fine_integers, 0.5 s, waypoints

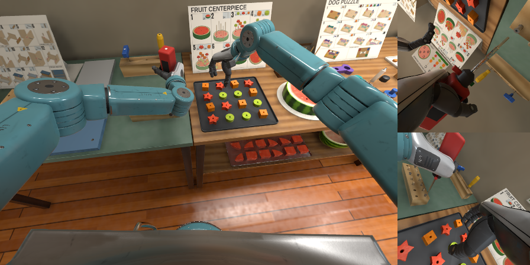R 666 -72 957, 0 0 -100, 80 60 0, 58, tips 16 10 124, 22 84 125, 4 83 125. L 674 154 1012, 60 80 1, -80 60 -1, 0, tips 20 -24 126, 20 -37 102, 5 -34 91. Base. Camera 134 1 1366, 56 1 -83, 2 -100 0
66574,-7218,95740,-13969,-28128,-17,5847,1557,983,12449,2155,8358,12539,412,8301,12532,67382,15381,101168,-7255,14307,7189,0,2037,-2438,12617,1987,-3737,10200,519,-3409,9093,0,0,0

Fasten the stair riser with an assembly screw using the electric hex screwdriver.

66574,-7218,95740,-14012,-28132,-38,5843,1542,926,12447,2148,8319,12607,415,8318,12535,66979,15575,100568,-7338,14361,7250,0,2451,-4111,12389,1892,-3081,9666,430,-2685,7465,-24,-45,5
